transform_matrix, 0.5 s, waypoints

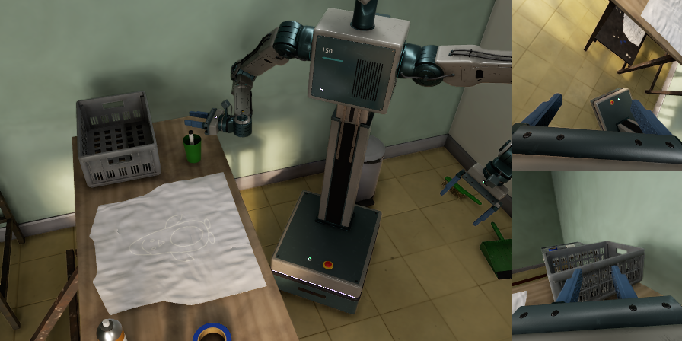R 276 -561 208, 15 -99 0, -99 -15 1, 46. L 477 423 305, 21 -40 -89, -42 -86 29, 110. Camera 1558 217 1298, -68 -27 -68, -37 93 0
right matrix: 0.012 -0.988 0.153 0.276 0.007 -0.153 -0.988 -0.561 1.000 0.013 0.005 0.208; gripper: 0.046
left matrix: 0.881 -0.422 0.212 0.477 -0.314 -0.860 -0.403 0.423 0.353 0.289 -0.890 0.305; gripper: 0.110

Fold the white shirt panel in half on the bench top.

right matrix: 0.012 -0.988 0.153 0.276 0.006 -0.153 -0.988 -0.561 1.000 0.013 0.004 0.208
left matrix: 0.564 -0.730 0.385 0.504 -0.368 -0.640 -0.674 0.390 0.739 0.238 -0.630 0.209
